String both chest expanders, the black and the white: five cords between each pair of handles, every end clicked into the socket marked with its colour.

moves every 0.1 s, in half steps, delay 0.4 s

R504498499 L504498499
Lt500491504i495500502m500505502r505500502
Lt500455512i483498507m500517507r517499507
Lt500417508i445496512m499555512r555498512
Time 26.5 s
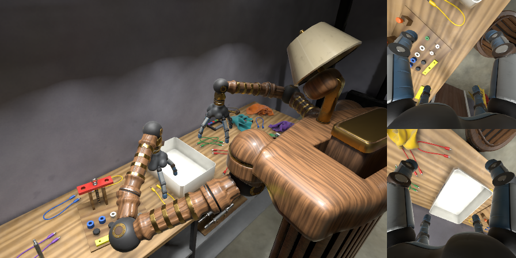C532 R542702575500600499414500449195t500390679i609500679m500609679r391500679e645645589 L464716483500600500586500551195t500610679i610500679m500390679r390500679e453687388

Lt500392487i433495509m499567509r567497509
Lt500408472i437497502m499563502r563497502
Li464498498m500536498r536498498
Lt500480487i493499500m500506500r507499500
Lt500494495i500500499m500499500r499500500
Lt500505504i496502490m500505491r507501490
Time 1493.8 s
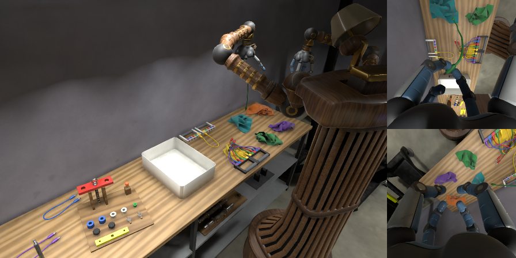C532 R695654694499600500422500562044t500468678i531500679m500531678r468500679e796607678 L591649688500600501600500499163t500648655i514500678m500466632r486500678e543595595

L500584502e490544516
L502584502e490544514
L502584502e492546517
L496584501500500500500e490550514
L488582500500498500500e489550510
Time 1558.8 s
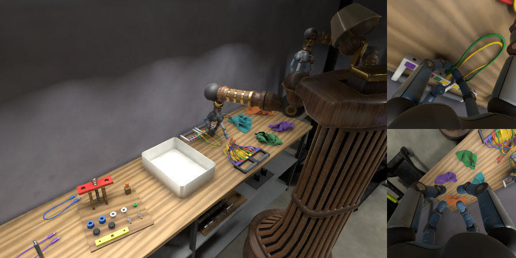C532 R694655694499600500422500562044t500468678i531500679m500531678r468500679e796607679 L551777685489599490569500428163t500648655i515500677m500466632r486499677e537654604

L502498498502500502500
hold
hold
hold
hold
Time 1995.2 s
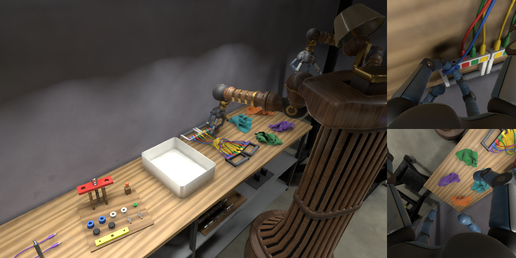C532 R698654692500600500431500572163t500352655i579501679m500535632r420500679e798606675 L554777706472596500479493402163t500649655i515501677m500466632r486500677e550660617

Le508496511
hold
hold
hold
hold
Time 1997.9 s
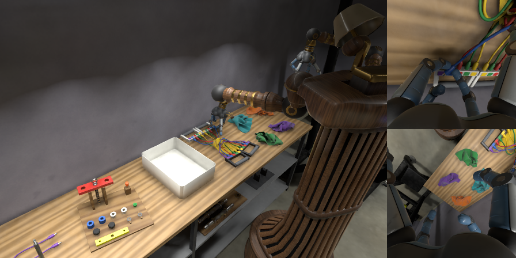C532 R697654692500600500431500572163t500352655i579501679m500535632r420500679e799606675 L558775701480597491524495403163t500649655i516500677m500466632r487500677e549660616

L510498482499464496500e502510498
L510500482499466496500e499506494
L506512487501474496500
L505524491501482496500
L503524495
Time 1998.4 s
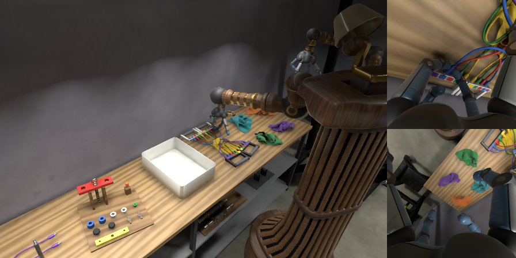C532 R697654692500600500431500572163t500352655i579501679m500535632r420500679e799606675 L560774696488598486556495417163t500649655i516500677m500466632r487500677e547663612

L502520498500498500500
L502512498
hold
hold
hold
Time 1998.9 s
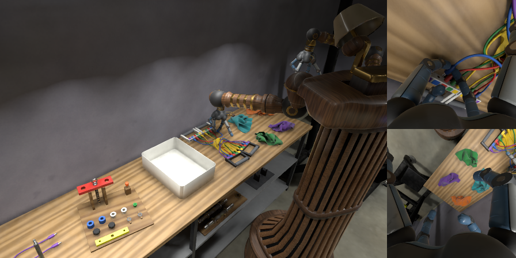C532 R697654692500600500431500572163t500352655i579501679m500535632r420500679e799606675 L561779694494599485570493429163t500649655i516500677m500466632r487500677e547667611

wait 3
L498500502497498505500
L497500507491496509500
L498502512490494512500
L496502515488492514500
L494502511
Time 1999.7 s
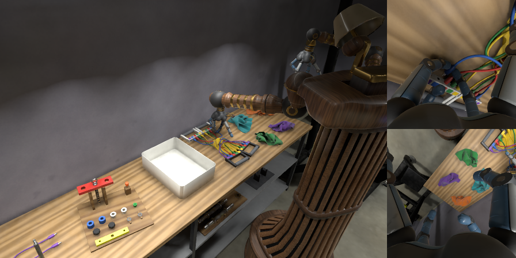C532 R697654692500600500431500572163t500352655i579501679m500535632r420500679e798606675 L561780694493599484570493429163t500649655i516500677m500466632r487500677e547668611

L495500505
L496498501500500502500
hold
L500498498
hold
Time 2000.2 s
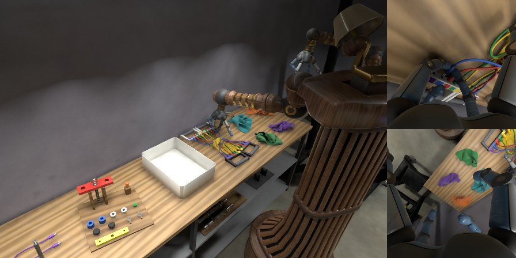C532 R698654692500600500431500572163t500352655i579501679m500535632r420500679e798606675 L559781697486596475574493433163t500649655i516500677m500466632r487500677e555669620

hold
hold
hold
L502496498500498500500
L502496500500496500500
hold
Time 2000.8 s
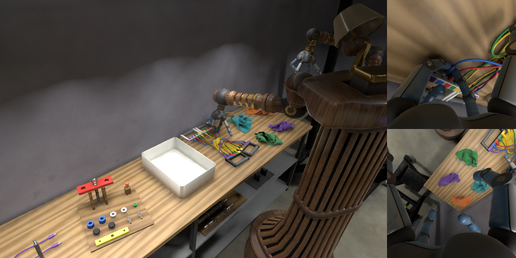C532 R698654692500600500431500572163t500352655i579501679m500535632r420500679e799606675 L559781698486596475574494433163t500649655i516500677m500466632r487500677e555669621

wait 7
L500500498
hold
hold
hold
L502496498
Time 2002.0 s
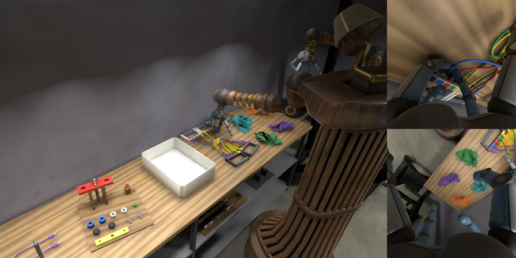C532 R698654692500600500431500572163t500352655i579501679m500535632r420500679e799606675 L559781698486596475575494434163t500649655i516500677m500466632r487500677e556669621

L500496498
L498496500e510498511
L498498500
L498498502
L498498502
hold
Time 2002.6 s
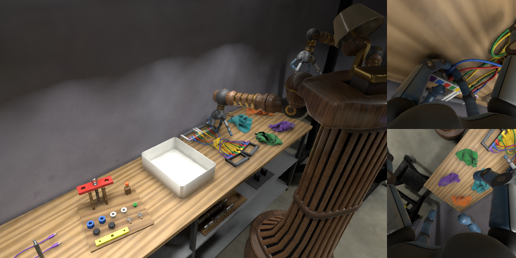C532 R698654692500600500431500572163t500352655i579501679m500535632r420500679e799606675 L559781698486596475575494434163t500649655i516500677m500466632r487500677e556669621

L500496500
L500496500
hold
hold
hold
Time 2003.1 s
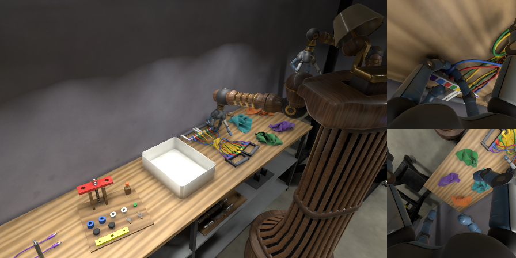C532 R697654692500600500431500572163t500352655i579501679m500535632r420500679e799606675 L558781699486596475575494434163t500649655i516501677m500466632r487500677e556669622

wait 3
L498498500
L494498503
L495498505
L497498505
hold
hold
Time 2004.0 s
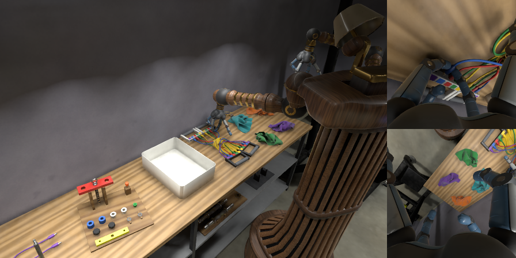C532 R698654692500600500431500572163t500352655i579501679m500535632r420500679e799606675 L557781699486596475575494434163t500649655i515501677m500466632r487500677e557669622

hold
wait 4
L496498501
L494498501500502502500
hold
L496496503
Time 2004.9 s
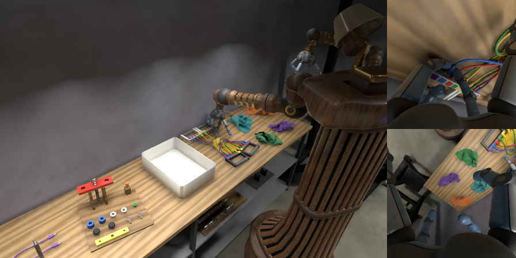C532 R698654692500600500431500572163t500352655i579501679m500535632r420500679e798606675 L557781700486596475575494434163t500649655i515502677m500466632r487502677e558669623

L496496503502500500500
hold
L496498501
hold
hold
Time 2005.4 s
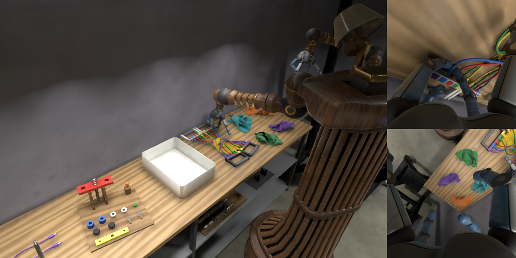C532 R698654692500600500431500572163t500352655i579501679m500535632r420500679e798606675 L556781701485596475575494434163t500649655i515504677m500466632r487504677e558669623

hold
hold
L494498503
L493498505
hold
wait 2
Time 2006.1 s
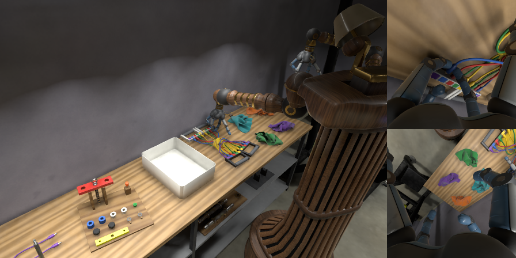C532 R698654692500600500431500572163t500352655i579501679m500535632r420500679e798606675 L556781701486596475575494434163t500649655i515504677m500466632r487504677e558669623

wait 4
L500496498
L503496493
L503496493
hold
hold
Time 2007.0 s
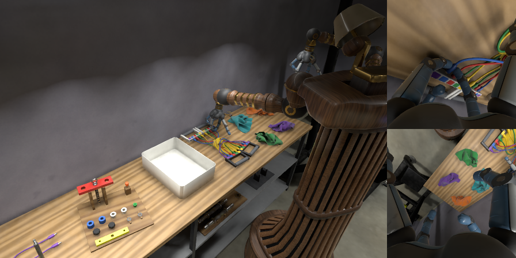C532 R698654692500600500431500572163t500352655i579501679m500535632r420500679e798606675 L556781701486596475575494434163t500649655i515504677m500466632r487504677e558669623

Li503500500r493500500
Li506500500r492500500
Li508500500r492500500
Li506500500r492500500
Li499500500r493500501
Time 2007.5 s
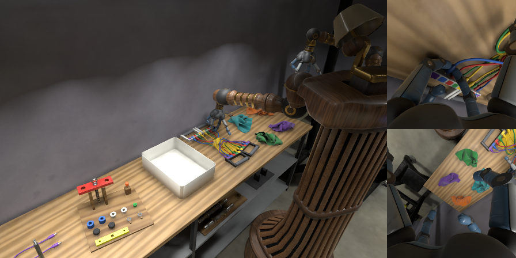C532 R698654692500600500431500572163t500352655i579501679m500535632r420500679e798606675 L556781700486596475575494434163t500649655i515502677m500466632r487501677e557669623

Lr495500502
Li496500500r500500503
Lr508500500
Lr508500500
Li499500500r509500499
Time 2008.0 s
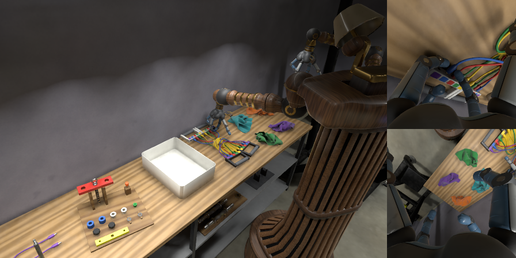C532 R698654692500600500431500572163t500352655i579501679m500535632r420500679e799606675 L556781700486596475575494434163t500649655i521502677m500466632r478502676e557669623

Lr505499499
Lr502499499
Lr498499499
Lr495499499
L507498493r493499500
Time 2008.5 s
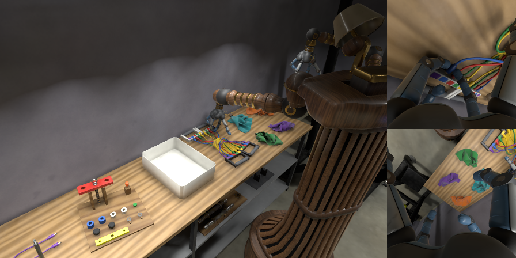C532 R697654692500600500431500572163t500352655i579501679m500535632r420500679e798606675 L556781700486596475575494434163t500649655i518502677m500466632r484502677e557669623

L512498486500502500500i500499501r497500501
L514498484506502497500r500500502
L512498486511502494500i499499501r504500501
L508498487519506489500i499499501r503500501e464496459
L504498489524508486500r501500501
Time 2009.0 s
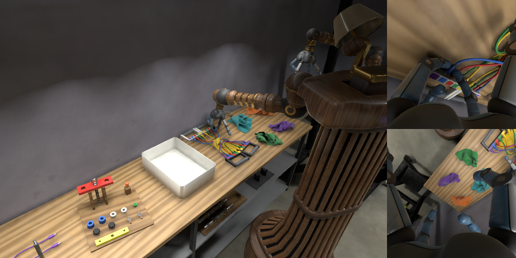C532 R698654692500600500431500572163t500352655i579501679m500535632r420500679e799606675 L557781700486596476575494434163t500649655i518502677m500466632r481500676e557669622

L501498492522506487500r500500501
L503498493517504489500
hold
L502498498504500497500
hold
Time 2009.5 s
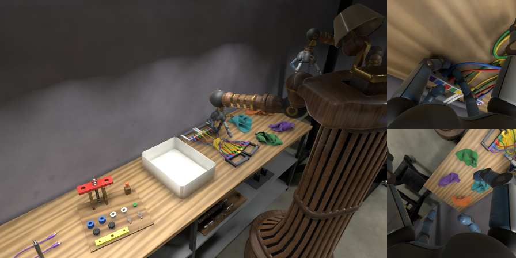C532 R697654691500600500431500572163t500352655i579501679m500535632r420500679e799606675 L559781697492599491571499430163t500649655i518500679m500466632r483500678e547667611

hold
hold
hold
hold
hold
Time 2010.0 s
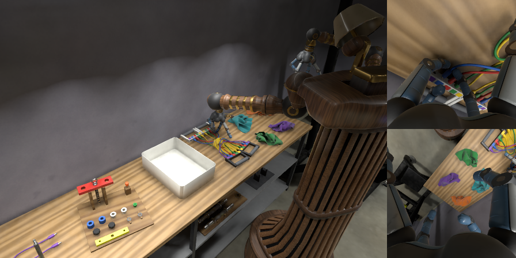C532 R697654692500600500431500572163t500352655i579501679m500535632r420500679e798606675 L560781697496600497570501429163t500649655i517500679m500466632r483500679e543669605

L497498496
L495498495
L497498494
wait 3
Li492500499r508500499
hold
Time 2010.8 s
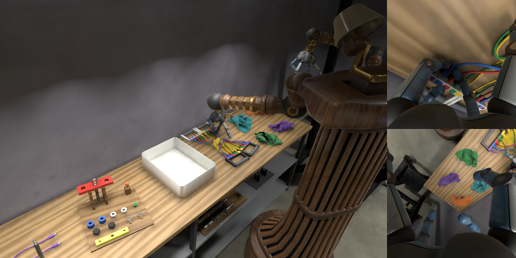C532 R697654692500600500431500572163t500352655i579501679m500535632r420500679e798606675 L559781696496600497570501429163t500649655i517500679m500466632r483500678e543669604

Li491500498r509500498
Li493500497r509500496
Li487499494r513499494
Li487499493r514499492
Li486499493r515499491
Li484499490r517499490
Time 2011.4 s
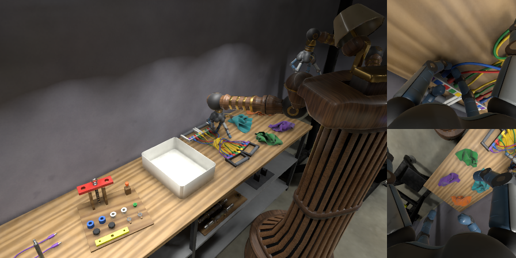C532 R697654692500600500431500572163t500352655i579501679m500535632r420500679e798606675 L559781696496600497570501429163t500649655i512500679m500466632r489500679e543669604

Li483499490
Li483500490
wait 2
L498498500
L496500503
L495500505498500502500
L495498505
L497498505
hold
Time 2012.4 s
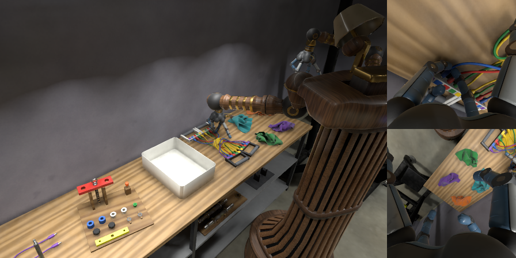C532 R697654692500600500431500572163t500352655i579501679m500535632r420500679e798606675 L559781696496600497570501429163t500649655i511500679m500466632r489500679e543669604

Li492496495r508496495
Li487494492r512494492
Li486494491r513494492
Li484496490r517496490
hold
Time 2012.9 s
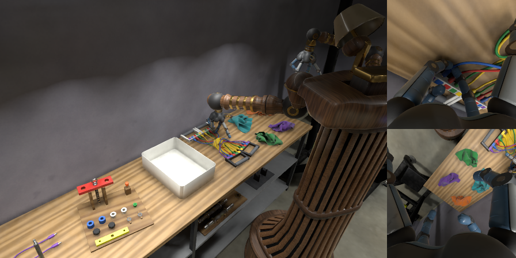C532 R698654691500600500431500572163t500352655i579501679m500535632r420500679e798606675 L558782697495600496570500429163t500649655i511503679m500466632r489503679e544669605

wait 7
L493496505
L487496508
L487496510
L490498514
L488498512
L483498511
hold
